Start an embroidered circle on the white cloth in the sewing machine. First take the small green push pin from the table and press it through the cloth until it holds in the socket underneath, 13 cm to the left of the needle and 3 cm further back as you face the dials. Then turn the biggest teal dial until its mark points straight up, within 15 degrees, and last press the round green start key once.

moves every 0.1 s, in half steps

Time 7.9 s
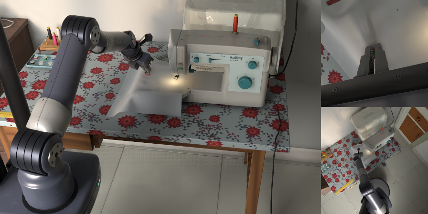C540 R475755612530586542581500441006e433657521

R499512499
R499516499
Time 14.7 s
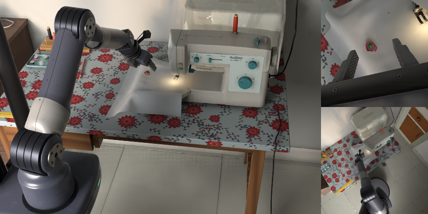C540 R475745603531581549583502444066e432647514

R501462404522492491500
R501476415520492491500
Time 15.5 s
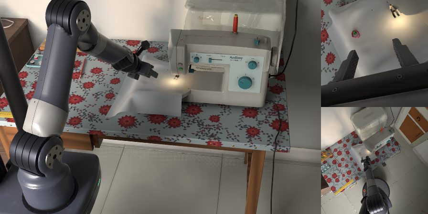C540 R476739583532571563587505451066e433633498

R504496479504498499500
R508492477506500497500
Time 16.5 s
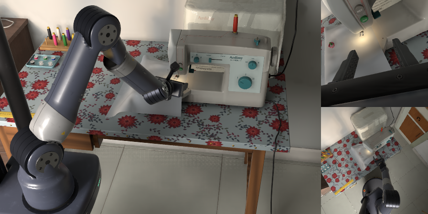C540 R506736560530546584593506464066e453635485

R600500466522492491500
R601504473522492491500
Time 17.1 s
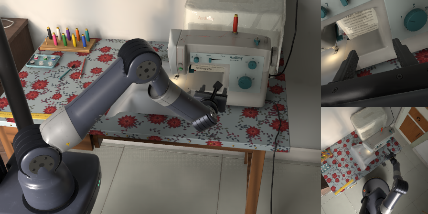C540 R540738553524520595597504475066e479656478

R602508487522492491500
R599508495522492491500
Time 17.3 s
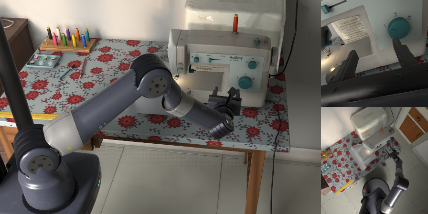C540 R552740552521511597598503479066e485667476

R595506508521492490500
R573504523515494493500
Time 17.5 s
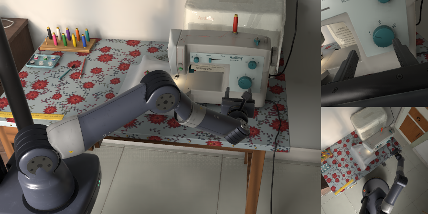C540 R562741553517503598598501483066e491680475

R546504530510498496500
R522498524
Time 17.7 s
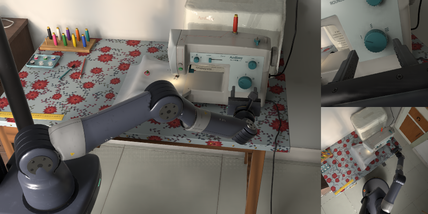C540 R566742557516500599599500484066e492689476

hold
R499494501
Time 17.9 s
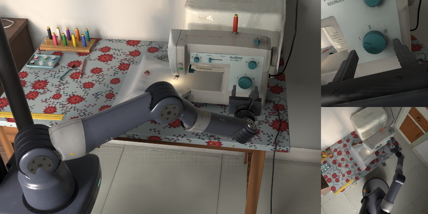C540 R566741557517500599599500483066e492690477

hold
hold
hold
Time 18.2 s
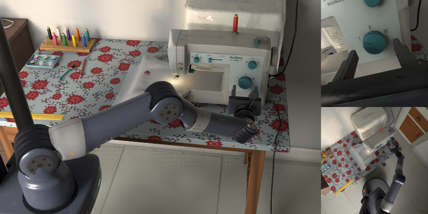C540 R566741557517500599599500483066e492690477

R497496500
R496496501
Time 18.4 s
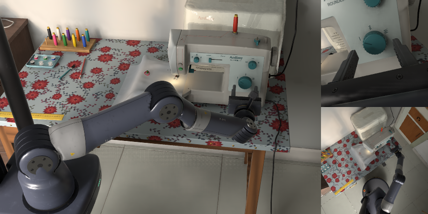C540 R566741557517500599599500483066e492690477

hold
hold
hold
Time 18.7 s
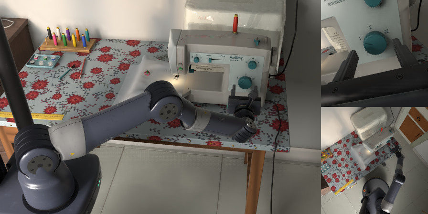C540 R566741558517500599599500483066e492690477

R500500520
R502504541
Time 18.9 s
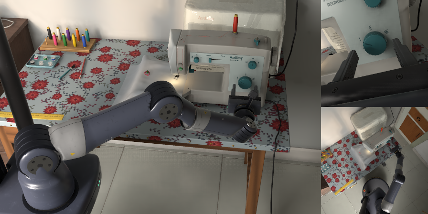C540 R566741559517500599599500483066e492691478

R502504544
R505500532
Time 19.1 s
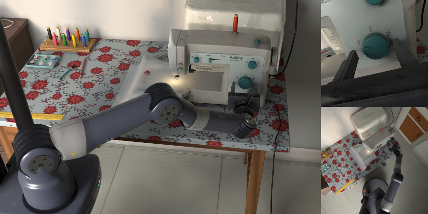C540 R567742565517500599599500483066e491694481

R502496518
hold
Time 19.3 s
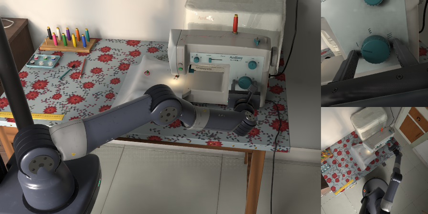C540 R567742567517500599599500483066e491696482

hold
hold
hold
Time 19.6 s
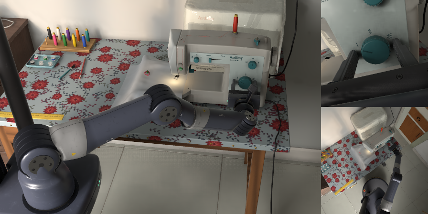C540 R567742567517500599599500483066e491696482

R499496499500500500460
R499496499500500500460
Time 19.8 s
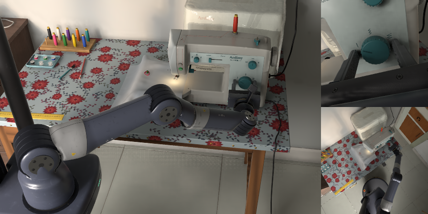C540 R567742567517500599599500483059e491696482

R499498499500500500460
R497498497500500500460
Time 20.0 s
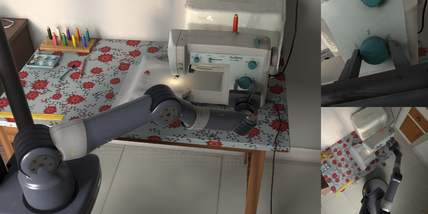C540 R568742567517500599599500483051e491696482

R494498497500500500490
R494498497501500499490
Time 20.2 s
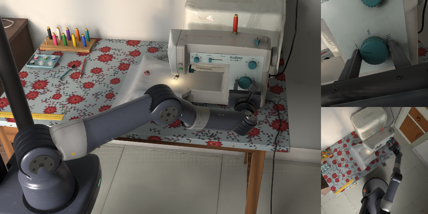C540 R568742567517500599599500483051e491696482

R496498499501500504490
R496498499503500523500
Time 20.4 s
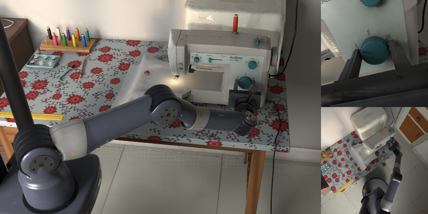C540 R568742567517500599598504483051e491696482

R496498499508500544500
R496498499511500563500
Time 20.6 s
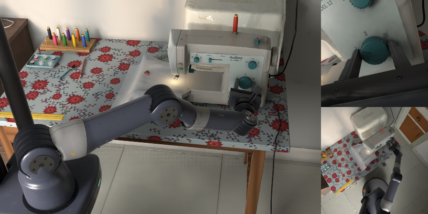C540 R568742567517500599596523483051e491696482

R494498497514500578500
R494498497516500582500
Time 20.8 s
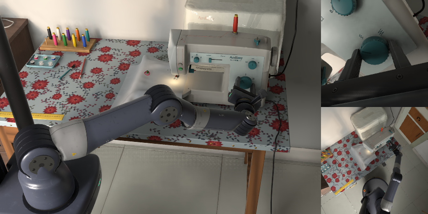C540 R568742567517500598585551485051e491696482

R493498499514500580500
R493498499513498570500
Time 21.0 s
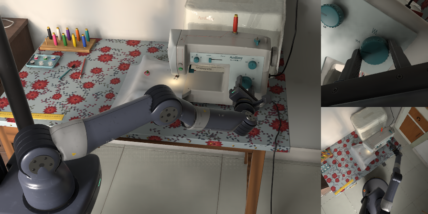C540 R568742567517500598567574488051e491696482

R493498499510498556500
R493498499506498534500
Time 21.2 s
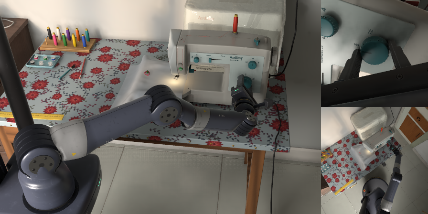C540 R568742567517500598552585491051e491697482

hold
hold
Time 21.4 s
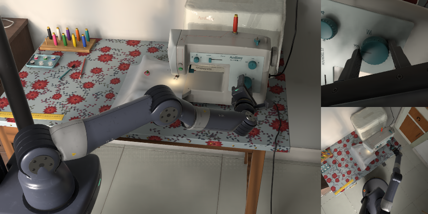C540 R568742567517500598550586491051e491697482

R493498499500498500515
hold
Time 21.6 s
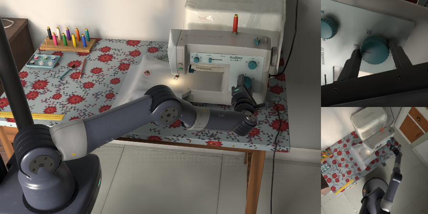C540 R567742567517500599550586492058e491697482

hold
R499498499500500500500
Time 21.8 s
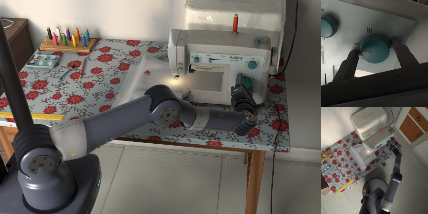C540 R567742567517500599550586492066e491697482

R497498494
R491496472500500497500
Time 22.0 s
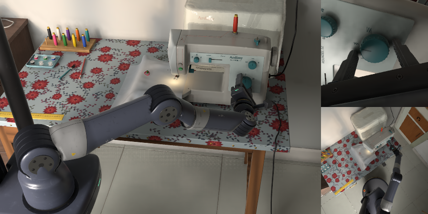C540 R567742566517500599550586492066e491696482

R481496451498500493500
R455492451497500480500
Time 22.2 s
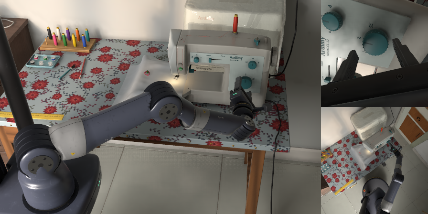C540 R564742560517500599553584491066e492692479

R429490470494500469500
R415488493494500463500
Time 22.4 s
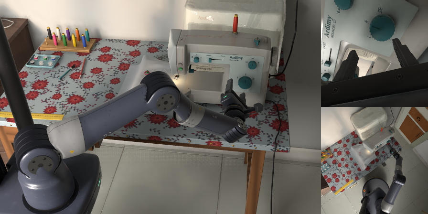C540 R556741558518500598564576488066e490683478

R411488509494498463500
R405488514492498462500
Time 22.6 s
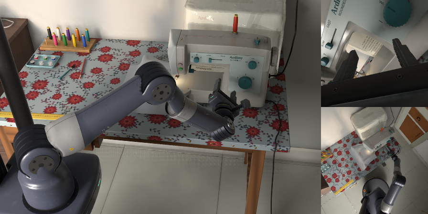C540 R546740559517500598574566487066e487675480

R408486514492498462500
R408486514495498462500
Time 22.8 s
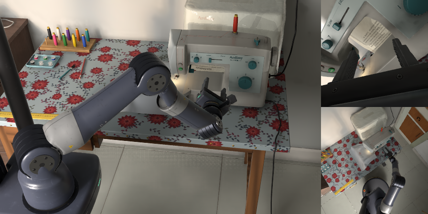C540 R536738561517500598583554485066e484669482

R408488514495498462500
R411488520494500463500
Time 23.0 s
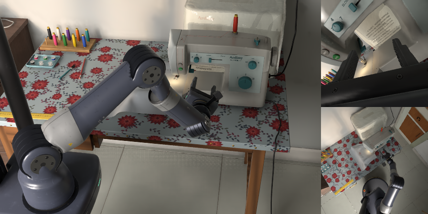C540 R527737562517500599590542484066e481665484

R418484527494500463500
R438484535497498475500
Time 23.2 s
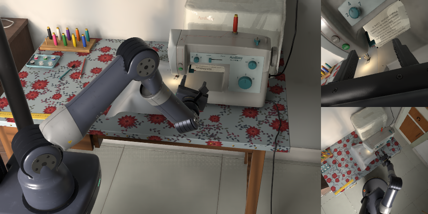C540 R518736566517500598594530483066e477660488

R464484540498498487500
R485488533
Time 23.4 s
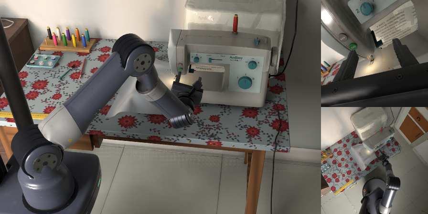C540 R515734570517500599595526484066e474659491

R496492521
R500496511500500500500
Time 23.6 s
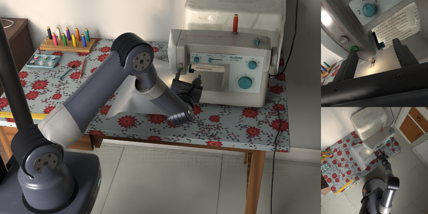C540 R516734572517500599595526484066e473659492

R502498507
R500498506
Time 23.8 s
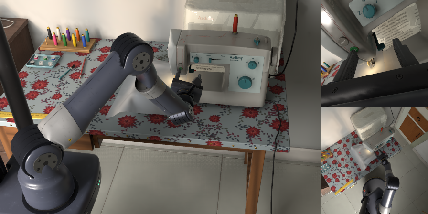C540 R516734573517500599595526484067e473659492

R500498506
hold
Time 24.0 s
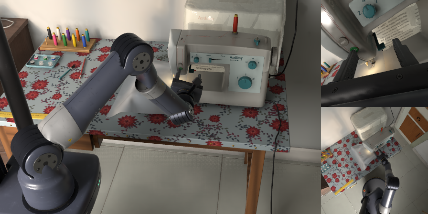C540 R516734573516500599595526484066e473659492

hold
hold
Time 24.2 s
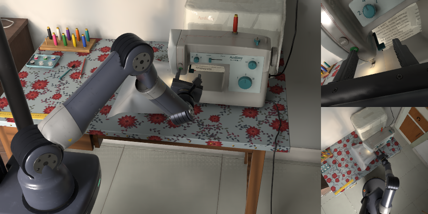C540 R516734573516500599595526484066e473659492

R495496479499502499514
R491492449
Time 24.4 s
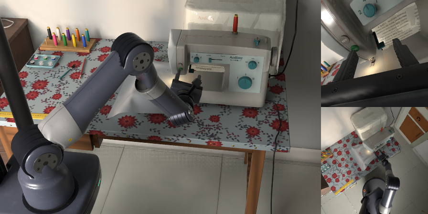C540 R515733570517500599595526484071e473658491

R486488422
R486488411
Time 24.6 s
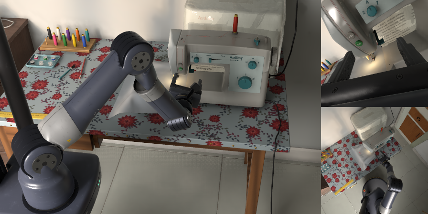C540 R514732561517500599595526483080e473655487

R487490424
R489492448
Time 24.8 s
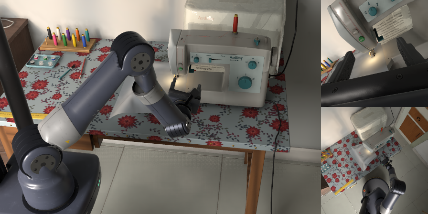C540 R512731553517500598595526483080e474653482

R494494472
hold
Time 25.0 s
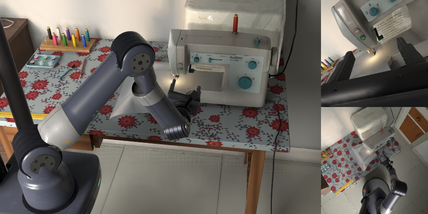C540 R512731551517500598595526483080e474652480

R499500499
hold
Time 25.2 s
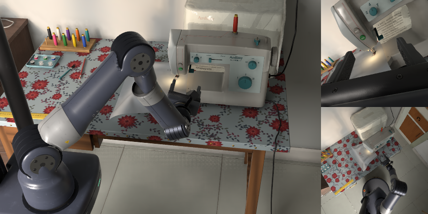C540 R512731551517500599595526483080e475652480

hold
hold
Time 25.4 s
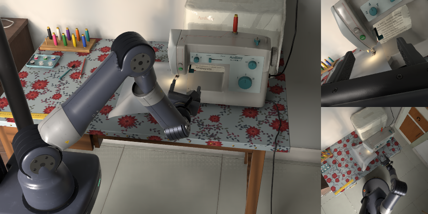C540 R512731551517500599595526483080e475652480

hold
R500500497
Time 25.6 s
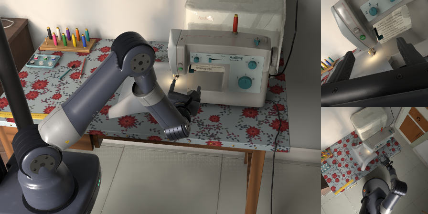C540 R512731551517500599595526483080e475652480

hold
hold
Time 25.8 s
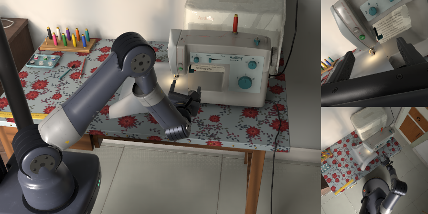C540 R512731551517500599595526483080e475652480

hold
hold
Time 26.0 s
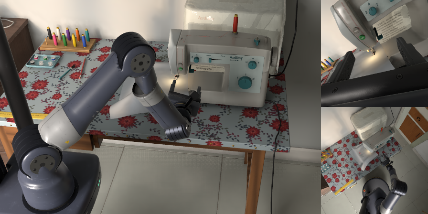C540 R512731551517500599595526483080e475652480

hold
hold
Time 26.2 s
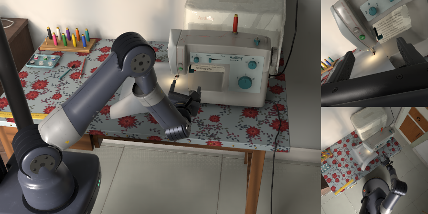C540 R512731551517500599595526483080e475652480

hold
hold
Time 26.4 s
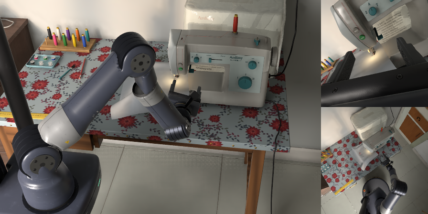C540 R512731551517500599595526483080e475652480

hold
hold
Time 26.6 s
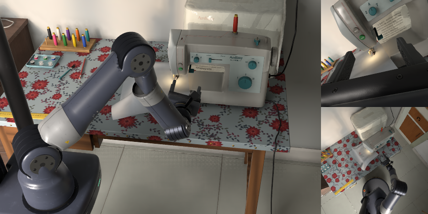C540 R512731551517500599595526483080e475652480

hold
hold
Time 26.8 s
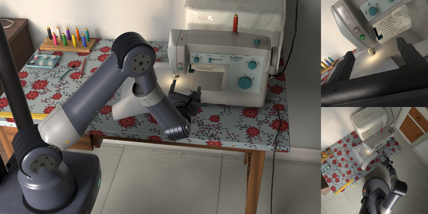C540 R512731551517500599595526483080e475652480

hold
hold
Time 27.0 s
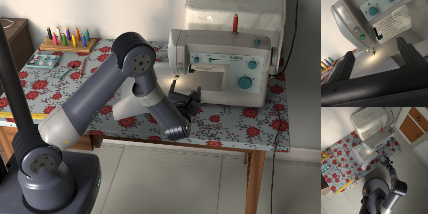C540 R512731551517500599595526483080e475652480

hold
hold
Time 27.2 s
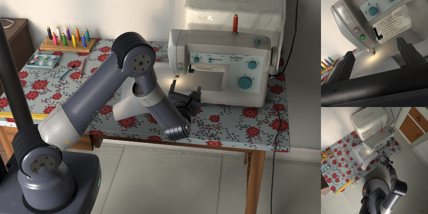C540 R512731551517500599595526483080e475652480

hold
hold
